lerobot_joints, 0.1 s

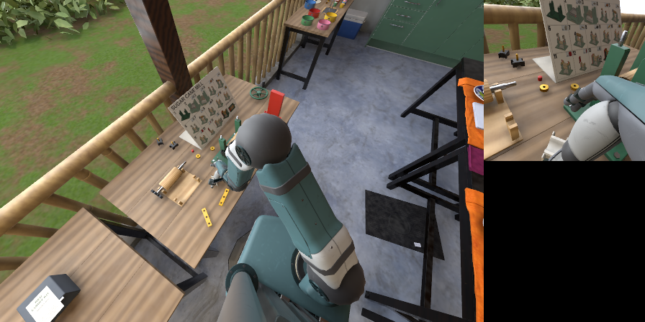R joints -65 46 126 -40 47, 247 484 865, -27 46 -84, 87 49 -1, 96, tips 15 -12 123, 21 103 125, 4 103 125. Torso joints 689. Base. Head 26 61. Camera -1 202 1623, 44 21 -87, 44 -90 0
{"j1.pos": -64.9, "j2.pos": 46.2, "j3.pos": 126.3, "j4.pos": -39.7, "j5.pos": 47.0, "grip.pos": 100, "thumb_x.pos": 15.1, "thumb_y.pos": -11.7, "thumb_z.pos": 123.2, "index_x.pos": 20.9, "index_y.pos": 103.4, "index_z.pos": 125.0, "middle_x.pos": 4.1, "middle_y.pos": 103.4, "middle_z.pos": 124.9, "t1.pos": 689.3, "forward.pos": 0.0, "left.pos": 0.0, "turn_left.pos": 0.0, "pan.pos": 26.0, "tilt.pos": 60.7}

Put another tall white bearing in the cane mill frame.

{"j1.pos": -64.9, "j2.pos": 46.2, "j3.pos": 126.3, "j4.pos": -39.7, "j5.pos": 47.0, "grip.pos": 100, "thumb_x.pos": 15.2, "thumb_y.pos": -12.0, "thumb_z.pos": 123.1, "index_x.pos": 20.7, "index_y.pos": 105.8, "index_z.pos": 124.1, "middle_x.pos": 3.9, "middle_y.pos": 106.0, "middle_z.pos": 124.8, "t1.pos": 689.3, "forward.pos": 0.0, "left.pos": 0.0, "turn_left.pos": 0.0, "pan.pos": 26.0, "tilt.pos": 60.7}
